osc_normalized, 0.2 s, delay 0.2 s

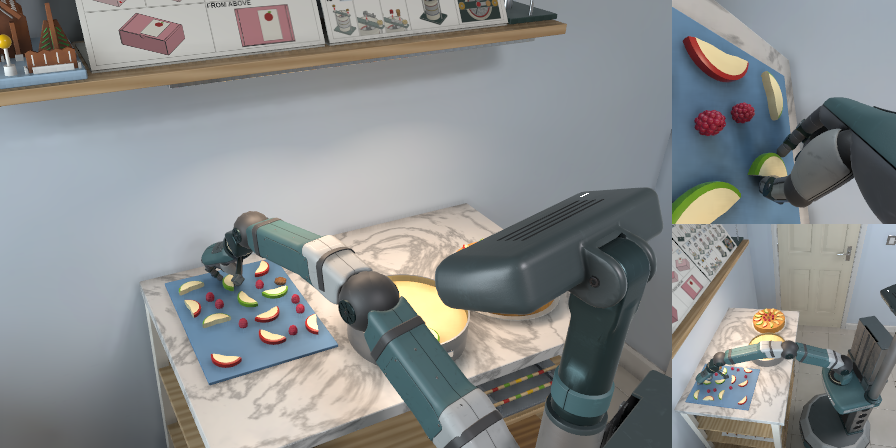R 843 -120 24, 15 -38 -91, 94 34 1, 17, tips 15 24 124, 15 69 125, 7 44 74. Base. Camera -200 635 894, 59 -63 -50, -72 -69 1

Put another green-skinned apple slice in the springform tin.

[0.000, 0.000, 0.000, 0.000, 0.000, 0.000, 0.80, 0.000, 0.000, 0.000, 0.000, 0.000, 0.000, 0.006, 0.000, 0.004, 0.000, 0.000, 0.000]
